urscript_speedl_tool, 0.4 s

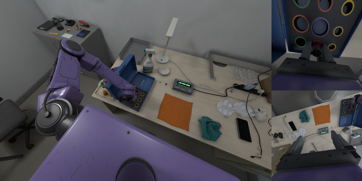R 399 123 167, 0 100 0, -91 0 42, 94. L -43 704 269, 0 100 0, 89 0 -46, 36. Base. Head 25 62. Camera 751, 0 88 47, 100 0 0

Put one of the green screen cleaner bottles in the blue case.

speedl(in_tool([0.000, 0.000, 0.000, 0.00, 0.00, 0.00]), a=5) # right
rq_move(0) # right
speedl(in_tool([0.000, 0.000, -0.094, 0.00, 0.00, 0.00]), a=5) # left
rq_move(157) # left
set_base([0.000, 0.000, 0.000])
set_head([0.00, 0.00])
